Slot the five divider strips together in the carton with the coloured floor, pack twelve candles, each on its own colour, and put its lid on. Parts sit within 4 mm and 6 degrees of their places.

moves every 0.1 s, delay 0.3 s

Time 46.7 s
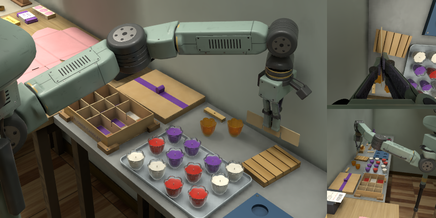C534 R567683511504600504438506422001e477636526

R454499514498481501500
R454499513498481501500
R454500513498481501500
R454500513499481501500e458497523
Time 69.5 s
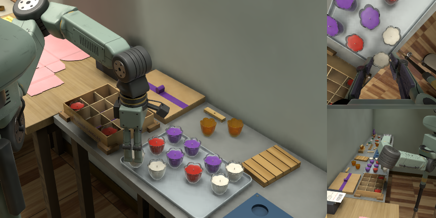C534 R484693497500600500484500401045e416632558

R477483542500508500500
R474491547500508501500
R474496548501508501500e452513498
R475498548501508500500e453508493
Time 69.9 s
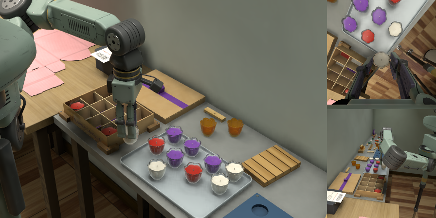C534 R477681511501600499475500403045e403633558

R474500548501508500500e452501488
R474500548500508501500e455499486
R474501547500508501500e462501486
R474502548501508500500e463497483
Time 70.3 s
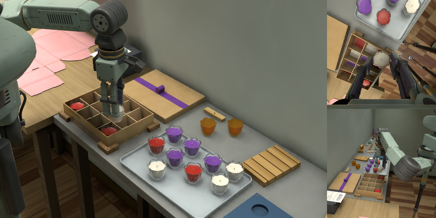C534 R466680531501600500464500407045e382637555

R475503547501508500500e470501486
R475506546501507500500e474499486
R477514543501507500500e477500487
R481524536501507500500e484507492
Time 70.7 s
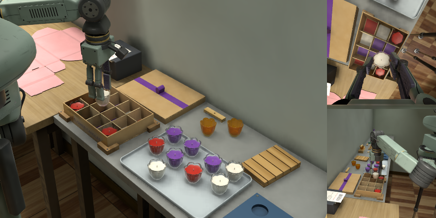C534 R456680548501600499455500411045e368637549

R488530524501506501500
R494531512
R499525502
R500518498
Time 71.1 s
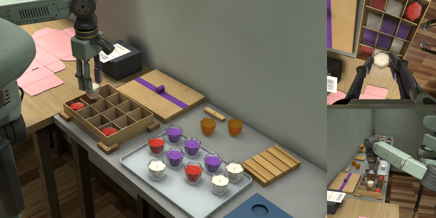C534 R448691563500600499446499416045e360641546

R500510499
hold
hold
R501500500
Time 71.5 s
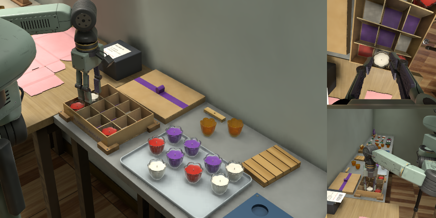C534 R448697563500600500446500416045e359645546

hold
R500500500500500500509
hold
hold
hold
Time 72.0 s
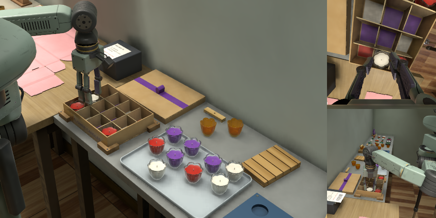C534 R448698563500600500446500416046e360645546

hold
hold
R501494498500499500500
R503484496500497500500
R510477486500495500500
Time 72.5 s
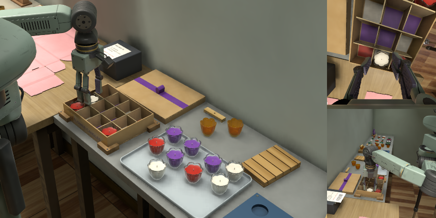C534 R448697563500600500446500416054e360645546

R519477471500492500500
R526482460500489500500
R530488455499488500500
R531494453499488500500
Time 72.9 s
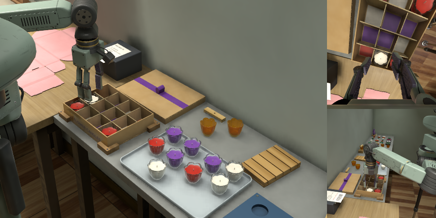C534 R451691559500600500450500413054e363639547

R532497452499488499500
R532499453500488499500e539490512
R532499452499488500500e546496514
R532500451499488500500e551503515
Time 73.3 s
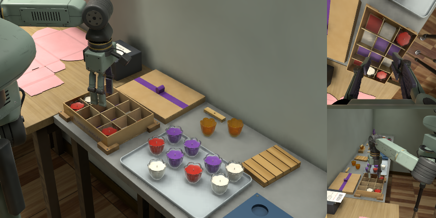C534 R463686541499600501466500406054e375630550

R532501451499488500500e554502512
R532501452499488499500e558505509
R532502452500488499500e559503505
R531504452500488499500e560499498
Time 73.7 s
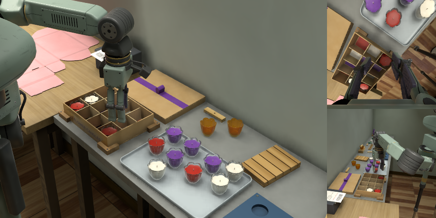C534 R478686518500600500484500401054e396629556

R531507453499488500500e562504495
R528511457499488500500e556506493
R523517465499490500500
R515518477500492499500
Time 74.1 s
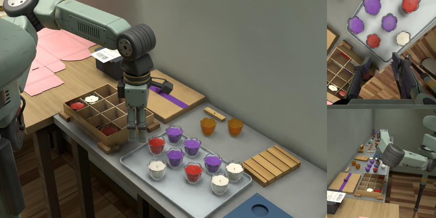C534 R489687501500600501499501400054e421629556

R508514490
R502509498
hold
hold
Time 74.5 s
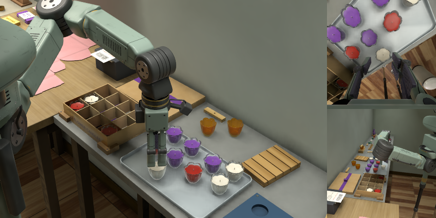C534 R498694488500600501513501401054e435630553

hold
hold
hold
R500504500500499500500
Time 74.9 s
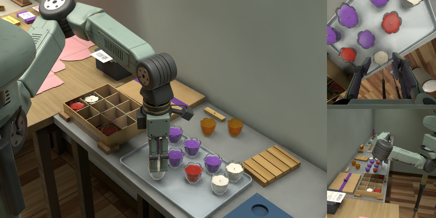C534 R498695488500600500512500401054e435631553

R500508500
R500509500
R500507500
R500504500
hold
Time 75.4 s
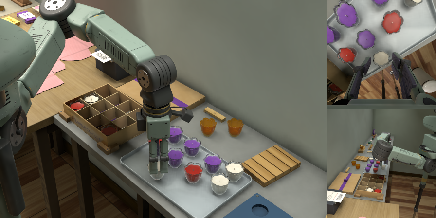C534 R498698488500600500513500401054e435632554

hold
hold
R500500500500499500489
hold
R500500500500500500500
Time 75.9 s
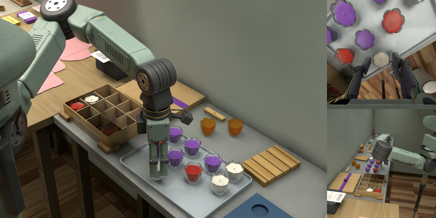C534 R498699488500600500513500401054e435632554

hold
R500495500
R500485500
R499472503500499500500e495493499
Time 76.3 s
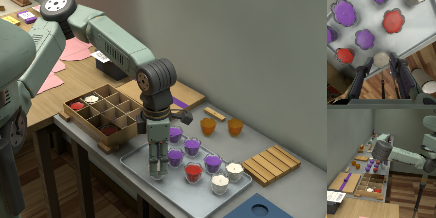C534 R498699488500600500514500401045e435632554

R498462508500498500500e494503503
R494463520500496500500e485507507
R488473536500494500500
R483483548500493501500
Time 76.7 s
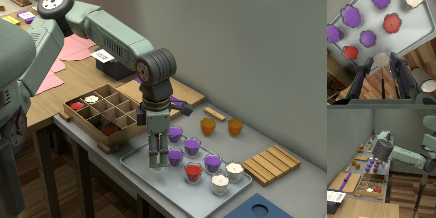C534 R498688490501600500515500401045e434631554

R482492552500493501500e451499508
R483497552500493500500
R482499552500492500500
R482500552501493500500
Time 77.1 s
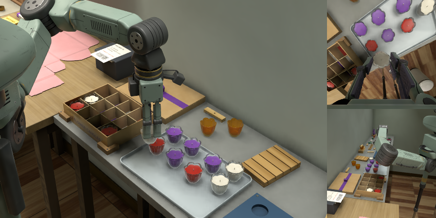C534 R491680510500600500525500403045e417632558

R482501554501493501500
R482502552501493501500
R482505553500492500500
R484513548500493500500
